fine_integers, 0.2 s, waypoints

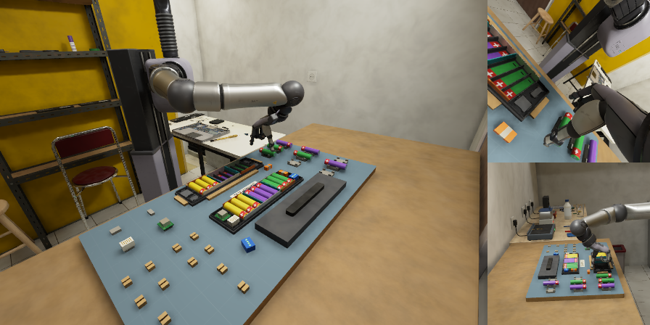R 423 -301 70, -1 0 -100, -78 63 1, 54, tips 12 -6 105, 13 84 105, 5 37 62, -8 34 55. Base. Camera 420 -1004 350, -8 90 -44, 100 7 -4
42251,-30126,6977,13478,-28310,-98,5376,1239,-569,10453,1266,8449,10531,520,3686,6237,-815,3389,5506,0,0,0

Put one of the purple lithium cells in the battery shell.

47283,-23797,6994,13435,-28414,-65,5365,1261,-516,10457,1277,8359,10552,522,3679,6166,-813,3389,5517,-7,-15,0
